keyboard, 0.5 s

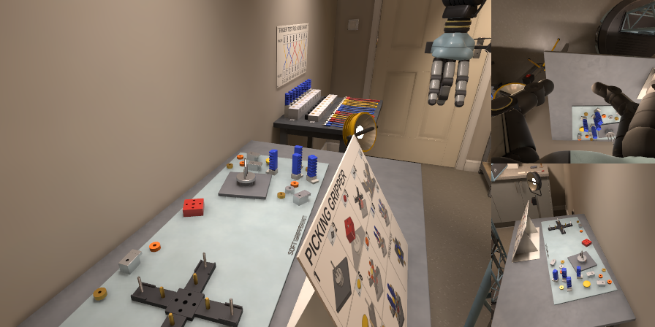R 570 227 903, -1 100 -1, -43 -1 -90, 64, tips 0 -45 170, 30 125 157, 0 43 172, -30 125 157. Camera 505, -2 43 90, 100 4 0

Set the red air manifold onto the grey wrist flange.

> a33 f6 w4 k1 q13 j2
